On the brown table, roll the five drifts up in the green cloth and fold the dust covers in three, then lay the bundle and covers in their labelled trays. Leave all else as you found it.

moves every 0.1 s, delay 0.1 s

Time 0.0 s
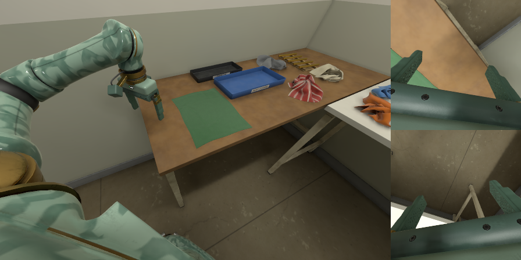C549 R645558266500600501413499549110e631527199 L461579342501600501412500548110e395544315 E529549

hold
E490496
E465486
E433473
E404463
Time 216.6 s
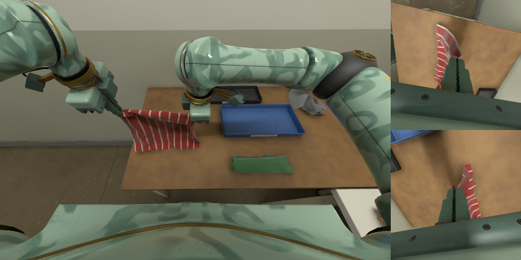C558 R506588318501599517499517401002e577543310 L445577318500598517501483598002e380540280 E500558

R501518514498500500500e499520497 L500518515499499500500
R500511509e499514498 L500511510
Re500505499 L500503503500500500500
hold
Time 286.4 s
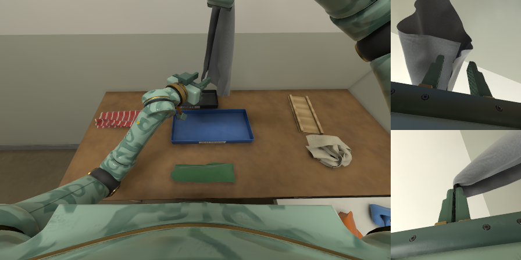C558 R520519361512545588480588457002e580520308 L510573356557517581418500557040e434604271 E500558

hold
hold
hold
hold
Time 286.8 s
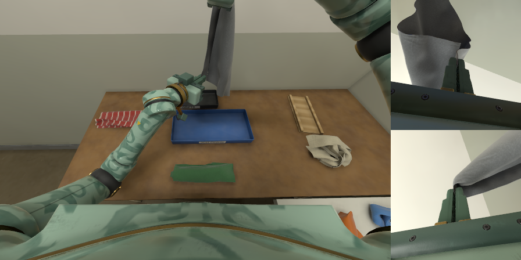C558 R520519361512545588480588457002e580520308 L510573356556518581418500557002e434604270 E500558

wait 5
R501500499499500500500 L498499499500501501500
R501500498 L497499498500501502500
R502501496499500500500 L495499497500501504500
R503502494498499500500 L493498496499501506500
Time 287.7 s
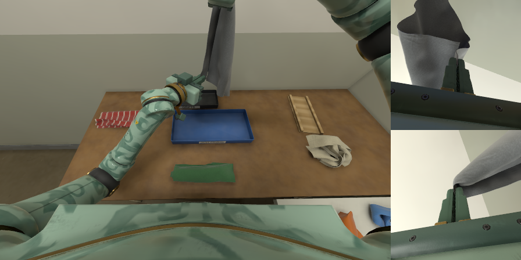C558 R520519360512546588481588456002e580520308 L510573355556519580418498558002e433603271 E500558

R504502493497499500500 L490497494499502508500
R504503492496499500500 L487497493499503510500
R505505491496498499500 L485497491498503512500
R506506490496498499500 L484497491498503513500
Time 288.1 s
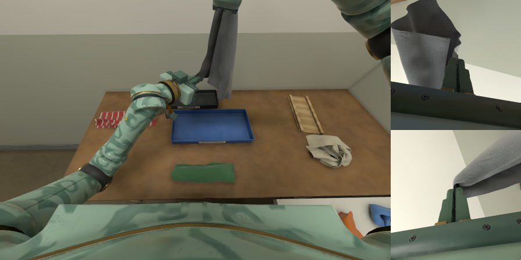C558 R522521358511550586482586452002e583519308 L504572353556528578421488561002e428601274 E500558

R506506489495498500500 L484496491499504513500
R505507489495498500500 L484495491499504513500
R504508489495498499500 L484494491498503514500
R505508489495498499500 L484494491498503514500
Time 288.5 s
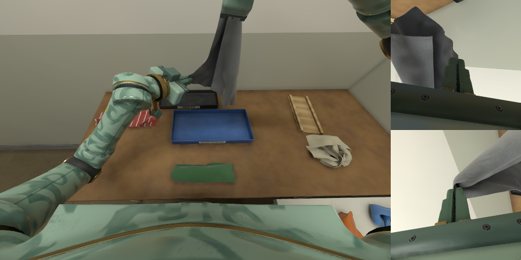C558 R524524353508556582484582445002e587518306 L497571349553540575428475565002e420596278 E500558

R505508489495498500500 L485494491498504514500
R504508489495498500500 L485494491498504513500
R504508490495498499500 L485493491498503513500
R503509489495498499500 L486493491498503514500
